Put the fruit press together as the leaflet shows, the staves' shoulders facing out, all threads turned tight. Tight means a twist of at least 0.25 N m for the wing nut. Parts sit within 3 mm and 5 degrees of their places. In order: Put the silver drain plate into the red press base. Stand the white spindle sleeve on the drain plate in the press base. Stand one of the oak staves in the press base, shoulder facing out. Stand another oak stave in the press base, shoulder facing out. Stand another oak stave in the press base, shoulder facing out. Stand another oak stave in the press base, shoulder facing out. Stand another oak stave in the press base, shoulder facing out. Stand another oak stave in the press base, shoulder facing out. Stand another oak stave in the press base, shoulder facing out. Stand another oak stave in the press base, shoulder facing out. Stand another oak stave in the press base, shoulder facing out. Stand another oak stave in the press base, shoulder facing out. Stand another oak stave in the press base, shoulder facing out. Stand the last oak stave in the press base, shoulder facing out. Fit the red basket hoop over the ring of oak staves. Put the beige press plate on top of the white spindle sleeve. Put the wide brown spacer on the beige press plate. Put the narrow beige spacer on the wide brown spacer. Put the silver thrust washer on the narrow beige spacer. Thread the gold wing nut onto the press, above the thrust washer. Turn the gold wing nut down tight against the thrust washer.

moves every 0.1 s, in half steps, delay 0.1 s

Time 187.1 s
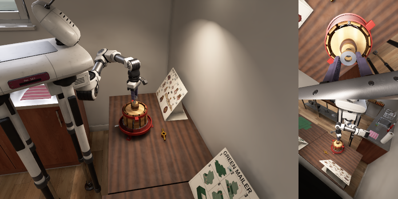C535 R479671498500600500466500406037e421626565

R500524500
R500526500
R500526500
R500526500
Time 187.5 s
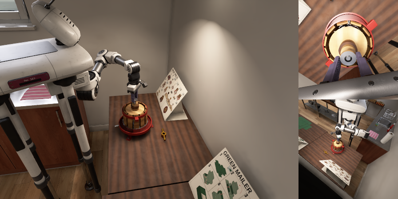C535 R479676498500600500466501406037e421628566

R500524498
R500516500
hold
hold
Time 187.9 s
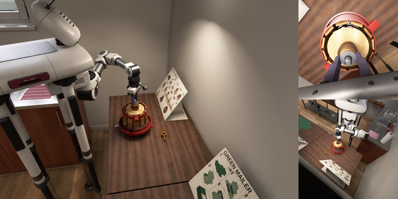C535 R479681498500600500466500406037e421630566

hold
R500500500500500500515
hold
hold
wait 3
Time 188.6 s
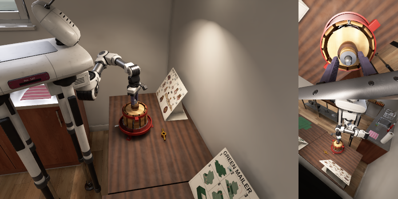C535 R479681498500600500466500406052e421630566

R500486500
R500464500
R511448496500494502500
R528448492498484502500
